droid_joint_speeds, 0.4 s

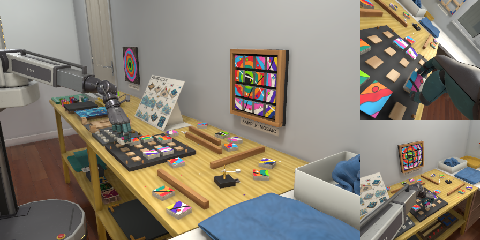R joints 38 78 133 -26 -48 46, 572 -472 876, 1 -1 -100, 32 -95 1, 46, tips 15 14 122, 24 75 123, 6 75 123, -8 29 64, -17 31 56. Torso joints 704. Base. Camera 530 -1751 1289, 21 94 -26, 97 -23 -4

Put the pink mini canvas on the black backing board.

[0.01, -0.05, 0.008, -0.02, 0.04, 0.06, 0.66, 0.000, 0.000, 0.000, 0.000, 0.000, 0.000, 0.000, 0.000, 0.000, 0.000, 0.000, 0.000, 0.000, 0.000, 0.000, 0.000, 0.000, 0.000, 0.000]
